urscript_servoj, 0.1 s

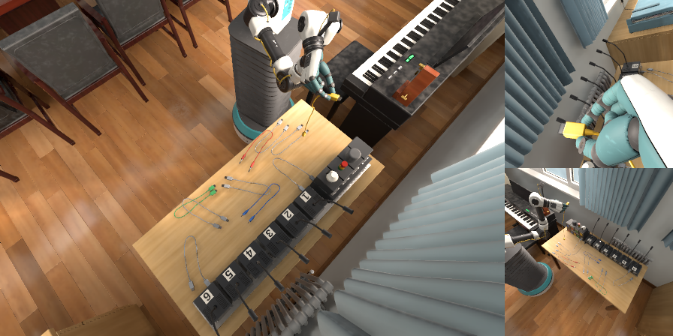R joints 70 26 103 -18 -109 83, 518 -483 566, 86 -10 -50, -11 -99 1, 5, tips 13 33 124, 16 60 126, 7 45 62, -10 43 56, -22 42 51. Torso joints 325. Base. Camera 603 -1019 1199, -20 28 -94, 81 58 0
servoj([1.2235, 0.4570, 1.7978, -0.3144, -1.9089, 1.4548])
rq_move(241)
set_thumb([0.013, 0.033, 0.124])
set_index([0.016, 0.060, 0.126])
set_middle([0.007, 0.045, 0.062])
set_ring([-0.010, 0.043, 0.056])
set_little([-0.022, 0.042, 0.051])
set_torso([0.325])
set_base([0.000, 0.000, 0.0000])

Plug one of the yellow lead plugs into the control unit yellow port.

servoj([1.2223, 0.4625, 1.7986, -0.3085, -1.9097, 1.4565])
rq_move(255)
set_thumb([0.014, 0.044, 0.121])
set_index([0.018, 0.049, 0.122])
set_middle([0.007, 0.045, 0.063])
set_base([0.000, 0.000, -0.0001])
